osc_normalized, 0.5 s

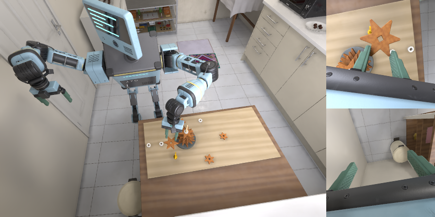R 392 -407 1152, 0 0 -100, 0 100 0, 110. L 608 155 956, 31 -14 -94, -42 -91 0, 42. Base. Camera 973 90 1769, -57 5 -82, 16 99 -5

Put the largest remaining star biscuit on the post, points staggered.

[0.000, 0.000, 0.000, 0.000, 0.000, 0.000, -1.00, -0.203, 0.520, 0.255, -0.006, 0.005, -0.400, 0.35, 0.000, 0.000, 0.000]
